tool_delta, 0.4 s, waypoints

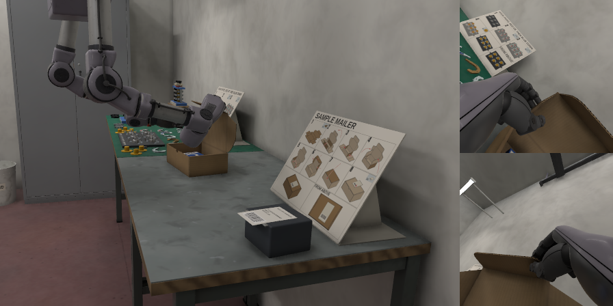R -54 173 1481, 19 21 96, 30 -94 15, 0, tips 15 41 123, 21 53 124, 5 52 125, -12 43 56, -28 41 51. L -160 243 1665, 90 9 -42, -42 0 -91, 23, tips 15 -30 124, 22 -68 125, 5 -67 125, -12 -41 60, -27 -38 55. Base. Camera 420, 1 23 97, 100 -3 0

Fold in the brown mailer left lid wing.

R501500501500500500501t505534480i499483491m500480488r500500500l500500500 L504528538500500500505t500502500i501496500m500498500r500501505l500500504 B500500500
